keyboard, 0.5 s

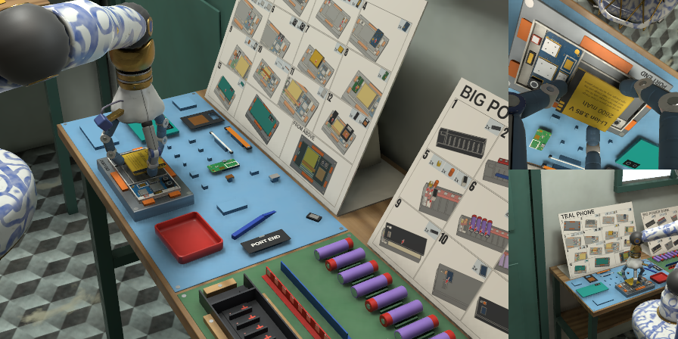R -202 667 1094, 0 100 0, -49 0 87, 67, tips 0 -41 146, 36 21 146, -36 21 146. Base. Camera 717, 0 53 85, 100 0 0

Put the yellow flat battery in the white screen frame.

> a1 f7 s1 k1 x15 index -1 1 -1 middle 1 1 0
